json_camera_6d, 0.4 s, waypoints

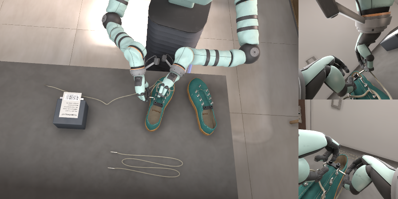R -4 -6 1012, 39 57 72, -29 82 -49, 0, tips 14 31 90, 16 43 92, 5 38 54. L 43 -14 992, -41 77 49, 27 -41 87, 6, tips 15 -26 90, 15 -53 92, 5 -36 62. Base. Camera 1014, 6 -39 -92
{"right": {"position": [-0.004, -0.006, 1.012], "rotation": [0.875, 0.013, -0.484, -0.286, 0.821, -0.494], "gripper": 0.000, "thumb": [0.014, 0.031, 0.090], "index": [0.016, 0.043, 0.092], "middle": [0.005, 0.038, 0.054]}, "left": {"position": [0.043, -0.014, 0.992], "rotation": [-0.872, -0.489, 0.039, 0.271, -0.413, 0.870], "gripper": 0.006, "thumb": [0.015, -0.026, 0.090], "index": [0.015, -0.053, 0.092], "middle": [0.005, -0.036, 0.062]}, "base": [0.000, 0.000, 0.000]}

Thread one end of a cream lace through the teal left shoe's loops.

{"right": {"position": [-0.003, -0.006, 1.011], "rotation": [0.875, 0.013, -0.484, -0.286, 0.821, -0.494], "gripper": 0.001, "thumb": [0.015, 0.035, 0.089], "index": [0.016, 0.041, 0.091], "middle": [0.005, 0.037, 0.056]}, "left": {"position": [0.044, -0.013, 0.993], "rotation": [-0.872, -0.488, 0.039, 0.271, -0.413, 0.870], "gripper": 0.006, "thumb": [0.015, -0.026, 0.090], "index": [0.015, -0.053, 0.092], "middle": [0.005, -0.037, 0.062]}, "base": [0.000, 0.000, 0.000]}
